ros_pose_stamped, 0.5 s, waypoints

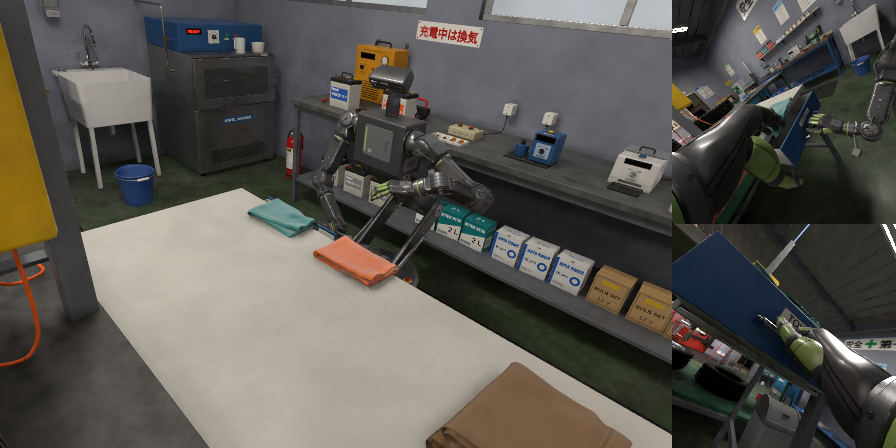R 534 12 646, 92 -8 -37, 37 -3 93, 0, tips 64 96 79, 23 68 95, 5 65 96, -13 72 101, -30 56 81. L 383 292 886, 17 -45 -88, -51 72 -47, 80, tips 15 1 124, 21 -93 125, 4 -94 125, -13 -95 122, -28 -96 107. Base. Camera 1558 1140 1549, -65 -60 -47, -71 70 8
right_pose: {position: {x: 0.5340, y: 0.0121, z: 0.6456}, orientation: {x: 0.610, y: 0.561, z: 0.378, w: 0.413}}
right_gripper: {position: 0.0000}
right_thumb: {thumb_x: 0.0642, thumb_y: 0.0957, thumb_z: 0.0793}
right_index: {index_x: 0.0231, index_y: 0.0685, index_z: 0.0950}
right_middle: {middle_x: 0.0045, middle_y: 0.0650, middle_z: 0.0964}
right_ring: {ring_x: -0.0130, ring_y: 0.0718, ring_z: 0.1009}
right_little: {little_x: -0.0300, little_y: 0.0561, little_z: 0.0807}
left_pose: {position: {x: 0.3829, y: 0.2917, z: 0.8857}, orientation: {x: -0.279, y: 0.928, z: -0.247, w: 0.017}}
left_gripper: {position: 0.0797}
left_thumb: {thumb_x: 0.0148, thumb_y: 0.0009, thumb_z: 0.1241}
left_index: {index_x: 0.0213, index_y: -0.0934, index_z: 0.1254}
left_middle: {middle_x: 0.0040, middle_y: -0.0942, middle_z: 0.1251}
left_ring: {ring_x: -0.0127, ring_y: -0.0947, ring_z: 0.1219}
left_little: {little_x: -0.0277, little_y: -0.0957, little_z: 0.1068}
base: {forward: 0.0000, left: 0.0000, turn_left: 0.000}

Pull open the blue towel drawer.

right_pose: {position: {x: 0.4691, y: 0.0096, z: 0.6429}, orientation: {x: 0.607, y: 0.553, z: 0.384, w: 0.422}}
right_thumb: {thumb_x: 0.0646, thumb_y: 0.0962, thumb_z: 0.0790}
right_index: {index_x: 0.0228, index_y: 0.0657, index_z: 0.0935}
right_middle: {middle_x: 0.0046, middle_y: 0.0623, middle_z: 0.0950}
right_ring: {ring_x: -0.0130, ring_y: 0.0695, ring_z: 0.0998}
right_little: {little_x: -0.0299, little_y: 0.0560, little_z: 0.0806}
left_pose: {position: {x: 0.3827, y: 0.2918, z: 0.8858}, orientation: {x: -0.279, y: 0.928, z: -0.247, w: 0.017}}
left_gripper: {position: 0.0795}
left_thumb: {thumb_x: 0.0150, thumb_y: 0.0010, thumb_z: 0.1242}
left_index: {index_x: 0.0213, index_y: -0.0933, index_z: 0.1253}
left_middle: {middle_x: 0.0040, middle_y: -0.0945, middle_z: 0.1251}
left_ring: {ring_x: -0.0127, ring_y: -0.0949, ring_z: 0.1218}
left_little: {little_x: -0.0276, little_y: -0.0959, little_z: 0.1069}
base: {forward: 0.0002, left: 0.0000, turn_left: 0.000}
